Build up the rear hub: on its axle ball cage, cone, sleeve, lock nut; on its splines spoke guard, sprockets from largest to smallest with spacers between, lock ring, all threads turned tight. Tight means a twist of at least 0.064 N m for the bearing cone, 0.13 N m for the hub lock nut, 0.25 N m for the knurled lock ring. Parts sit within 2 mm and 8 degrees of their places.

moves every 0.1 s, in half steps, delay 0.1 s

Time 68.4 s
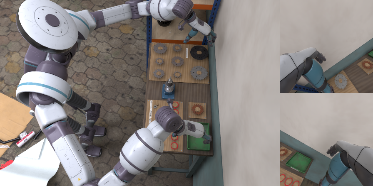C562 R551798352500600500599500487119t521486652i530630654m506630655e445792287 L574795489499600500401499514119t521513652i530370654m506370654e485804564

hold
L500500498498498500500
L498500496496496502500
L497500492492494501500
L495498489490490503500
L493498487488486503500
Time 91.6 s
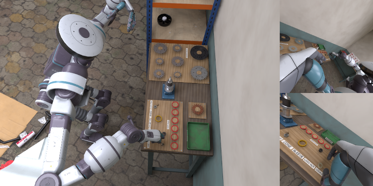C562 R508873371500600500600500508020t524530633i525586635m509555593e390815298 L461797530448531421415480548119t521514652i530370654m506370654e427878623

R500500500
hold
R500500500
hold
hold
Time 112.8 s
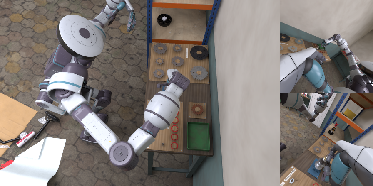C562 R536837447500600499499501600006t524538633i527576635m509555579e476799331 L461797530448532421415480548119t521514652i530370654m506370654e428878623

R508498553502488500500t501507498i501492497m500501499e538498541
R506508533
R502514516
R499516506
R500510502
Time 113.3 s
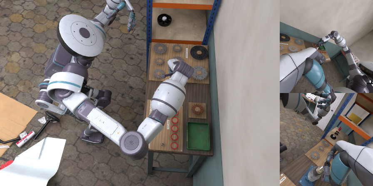C562 R538837460500600500489500599007t524538633i527575635m509556578e486798341 L461797530448531421415480548119t521514652i530370654m506370654e428878623

hold
hold
hold
hold
R498508498
R498514496
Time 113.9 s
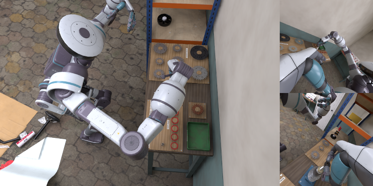C562 R538838460500600500489500599007t524538633i527575635m509556578e486799341 L461797530448531421415480548119t521514652i530370654m506370654e428878623

R498516496
R498512498
R500508500
hold
hold
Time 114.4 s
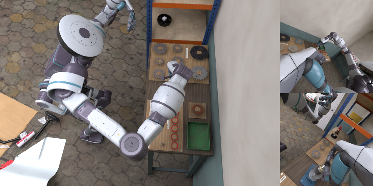C562 R538841460500600500489500599007t524538633i527575635m509556578e486801340 L461797530448531421415480548119t521514652i530370654m506370654e428878623

hold
R500510500
R500522500
R500528500
R500528500e500504500
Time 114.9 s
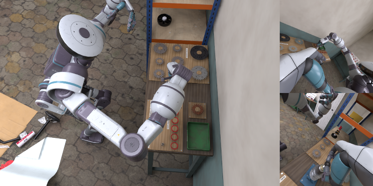C562 R538844460500600500489500599007t524538633i527575635m509556578e486802340 L461797530448531421415480548119t521514652i530370654m506370654e428878623

R500522502e500502500
R500512502
hold
R502504500
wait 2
R502504500498532500500
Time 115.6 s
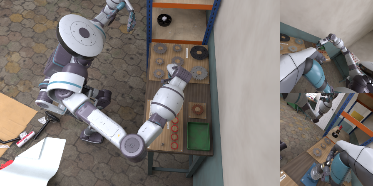C562 R538847460500600500489500599007t524537633i527575635m509556578e485803339 L461797530448531421415480548119t521514652i530370654m506370654e428878623

R500504498498566500500e464458468
R498502498500580500500
R498502498502576498500
R498502500502572498500e472448485
R498502500500572498500
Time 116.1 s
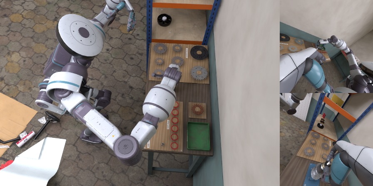C562 R538848459499600499540501592007t524537633i527574635m509556578e478794334 L461797530448531421415480548119t521514652i530370654m506370654e427878623

R496502500500572500500e500486504
R496502500500572500500e513514508
R498504500500574498500
R496502502498582498500
R496502504498588500500e541460559
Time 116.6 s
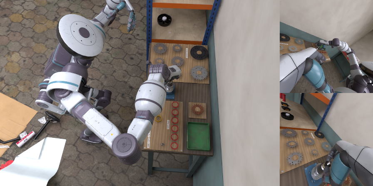C562 R538848459499600501588501548007t523538633i527575634m509556578e479789335 L461797530448531421415480548119t521514652i530370654m506370654e427878623

R496504504498596500500
R494504503496604500500e561456596
R495504505496608500500e565460612
R495502507496608502500e559458616
R495502507496606502500e542434620
